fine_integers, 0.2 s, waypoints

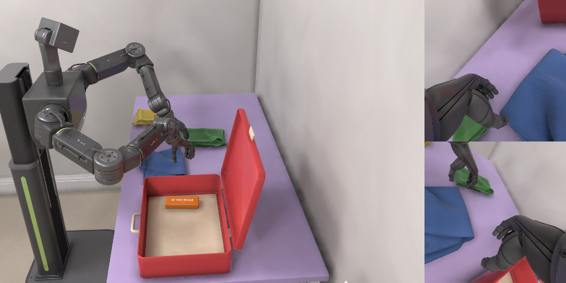R 531 -103 135, -4 -4 -100, 75 66 -6, 48, tips 13 9 105, 17 70 105, 3 70 105, -10 70 103, -23 71 92. L 511 134 77, -9 0 -100, -99 7 9, 45, tips 13 -11 105, 18 -68 105, 3 -68 106, -11 -69 102, -23 -69 92. Base. Camera 572 -1611 1097, 5 86 -51, 100 -5 0
53143,-10332,13538,-12861,-28424,802,4835,1260,885,10451,1746,6971,10544,334,6989,10520,-1016,7007,10256,-2307,7122,9158,51132,13409,7746,21030,-22486,-972,4451,1276,-1086,10453,1779,-6800,10524,313,-6796,10553,-1063,-6859,10203,-2275,-6943,9206,0,0,0

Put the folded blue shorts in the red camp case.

53174,-5430,11633,-16091,-26551,979,4471,1267,1082,10457,1749,6951,10543,334,6889,10520,-1019,6986,10255,-2306,7021,9158,51132,13382,7748,20958,-22585,-854,4428,1257,-1043,10453,1786,-6856,10522,309,-6856,10548,-1069,-6900,10200,-2277,-6948,9204,-21,-48,-2
